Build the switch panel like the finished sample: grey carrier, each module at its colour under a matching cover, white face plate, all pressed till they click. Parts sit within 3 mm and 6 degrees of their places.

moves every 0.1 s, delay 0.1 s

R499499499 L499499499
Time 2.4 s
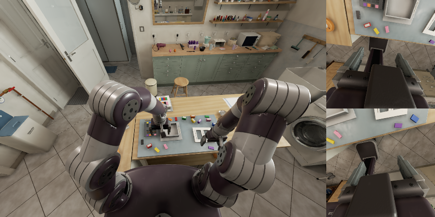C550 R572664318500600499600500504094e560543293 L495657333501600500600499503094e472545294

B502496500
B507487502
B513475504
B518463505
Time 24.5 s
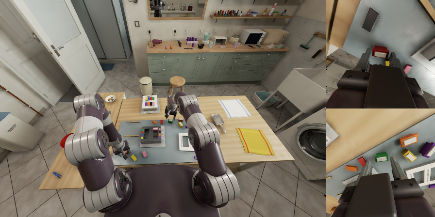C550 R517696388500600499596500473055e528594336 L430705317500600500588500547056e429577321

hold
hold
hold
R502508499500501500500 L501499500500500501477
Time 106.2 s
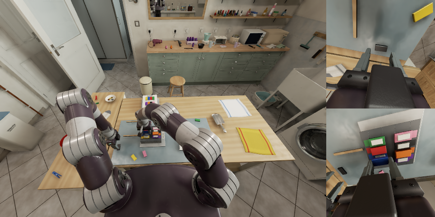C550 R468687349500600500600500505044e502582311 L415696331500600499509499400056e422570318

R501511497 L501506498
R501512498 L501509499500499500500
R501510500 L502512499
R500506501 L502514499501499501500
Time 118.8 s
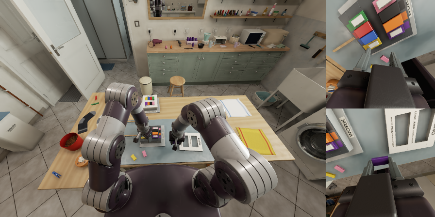C550 R515684331501600500600499498044e526566301 L466689334500600500572500431056e462563318

R440494525500495501500e487512500 L477504465499524500500e485500504
R446495523500497501500 L480505469499518500500e485503502
R459501518500498501500e470504524 L485508479500511500500e493502499
R473508511 L491512487
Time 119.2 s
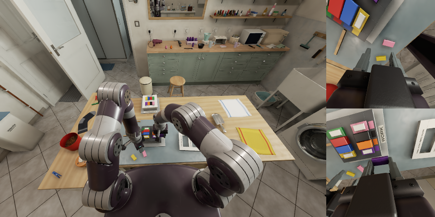C550 R493682341501600500600499503044e518572302 L457691321501600500547499412056e457563320

R486512505 L497511493
R496513501 L500507497
R500508499 L501503498
R501503499500500500500 L501501499
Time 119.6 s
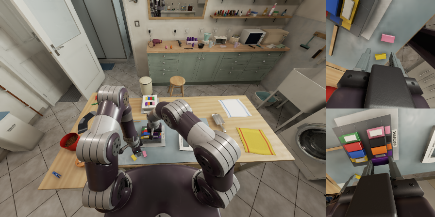C550 R486687344500600500600500504044e511575308 L455696317500600500544499410056e456568321

hold
hold
hold
hold
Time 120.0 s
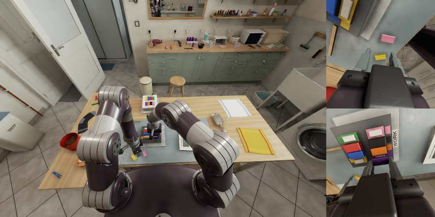C550 R485688344500600500600500504044e511576309 L455696317500600500544500410056e456568321

hold
hold
R501499499 L502499499
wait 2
R501499499
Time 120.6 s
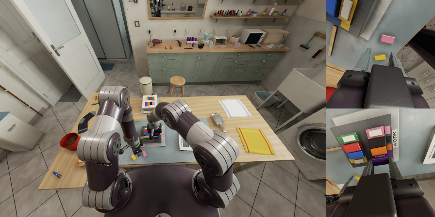C550 R486688344500600500600500504044e511576309 L455696317500600500544500410056e456568321

hold
hold
R501504498
R501510496
R500511497
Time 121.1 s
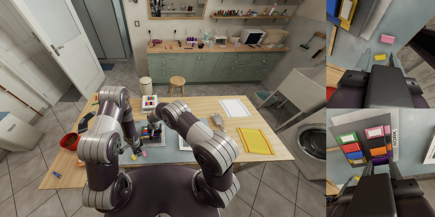C550 R486689344500600500600500504044e511576309 L455696317500600500544500410056e456568321

R500510498
R500507500
R499503503
R499502500
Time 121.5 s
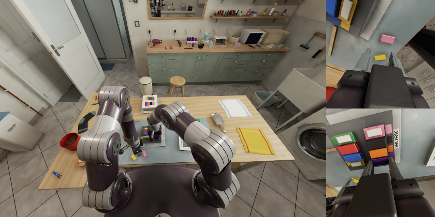C550 R485693344500600500600500504044e510579310 L455696317500600500544500410056e456568321

R500500496
R502499496
R505500499
R504500499
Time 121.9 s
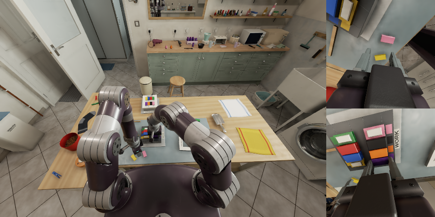C550 R486693343500600500600500505044e510580310 L455696317500600500544499410056e456568321

R501501499
hold
hold
hold
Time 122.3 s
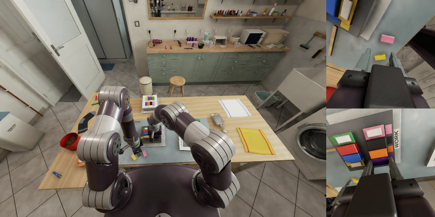C550 R485694344500600500600500504044e510580310 L455696318500600500544500410056e456568321

R501505499
R501508498
R502511497
R502512497
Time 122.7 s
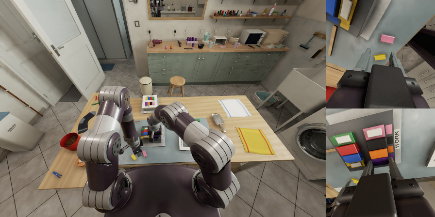C549 R485694344500600501600500504044e509580311 L455696318500600500544500410056e456569322

R502507498
R501502498
R501500499
hold
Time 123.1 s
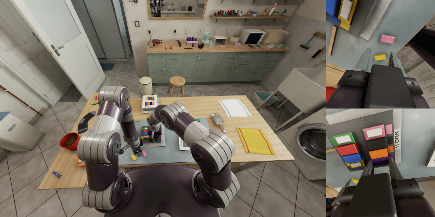C550 R485694343500600500600500504044e510580310 L455696318500600500544499410056e456568321

hold
hold
R501500499500500500512
hold
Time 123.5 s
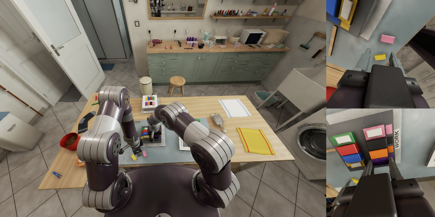C550 R485694344500600500600500504044e510580311 L455696318500600500544500410056e456568321

R501500499
hold
R500497499
R500488499 L502501499
R503479501 L504502499
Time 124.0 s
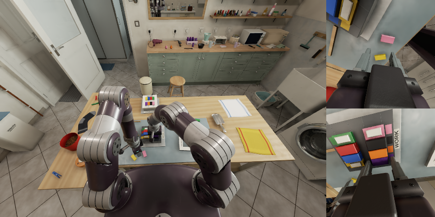C550 R486694343500600500600500504056e510580310 L455696317500600500544500410056e456568321

R520480509500502500500 L506503499
R538487519500503500500 L507504499
R550495526500503500500 L508506499
R557501531500504500500 L509507499500501500500
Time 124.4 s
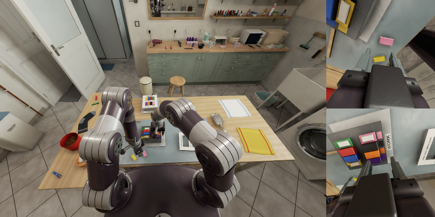C550 R496686350500600500600500501056e519574313 L458698318500600500544500410056e459571323

R559503531500505499500 L510508499
R560503531500506499500 L511508499
R560503530501506499500 L511508498
R560503531501506499500 L510507498501501500500
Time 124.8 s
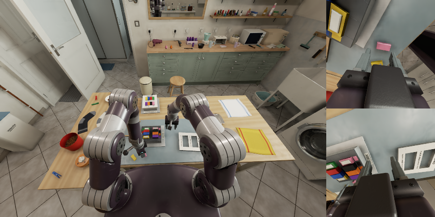C550 R519687361499600499600501495056e530576319 L461701317500600499544500410056e463574323

R559503530500506499500 L508507499
R559503530501505499500 L506506499
R559503531501505499500 L504506499500500500500
R559503531501505499500 L503506499
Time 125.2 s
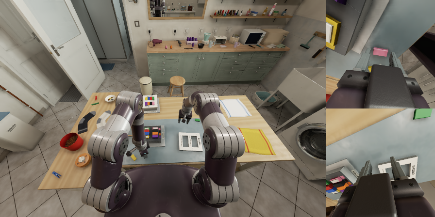C550 R544689375499600499599501486056e545582326 L465705317500600500543500410056e467578324

R558504530501505499500 L502506499
R556504529501504499500 L500506499
R547507524 L499504499
R536510518501501499500 L499503499
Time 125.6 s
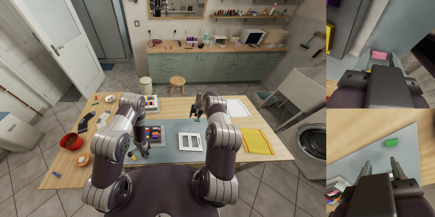C550 R569690388499600500598501479056e559593332 L466708317500600500543500410056e468581325

R520512510 L499502499
R506511503 L499501499
R500506500
R499501499500500499500
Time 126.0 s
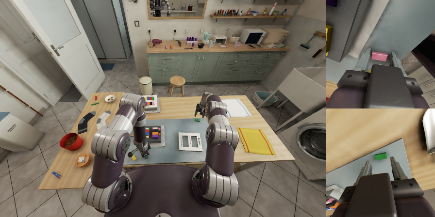C550 R579696393499600500598501478056e564604335 L465709317500600500543500410056e468582325

L500500499
hold
hold
hold
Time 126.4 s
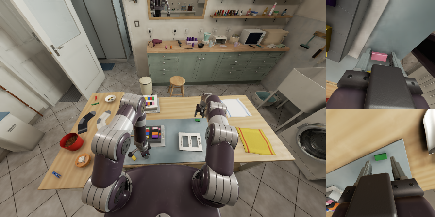C550 R579696394500600500598500478056e564604335 L466709317500600500543500410056e468582325

L499499499
hold
R498499499 L498499499
Re500494504 Le498500506
hold
R499499498
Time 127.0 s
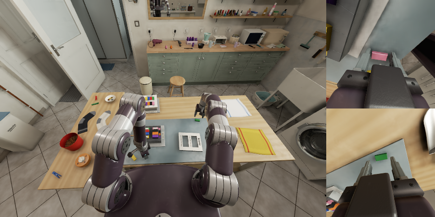C550 R579696394500600500598500478056e564602336 L465709317500600500543500410056e468582326

L499500499
L499500499500500500477
hold
hold
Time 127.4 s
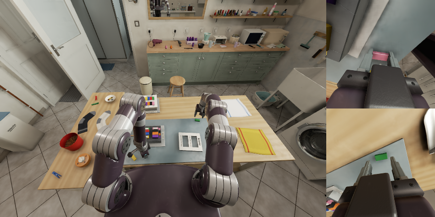C550 R579696394500600500598500478056e564602336 L465709317500600500543500410044e468582326

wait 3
L500497499
R499501499 L500488499500496500500
R499504499 L500476501500491500500
R499507498500499500500 L503462510500482500500
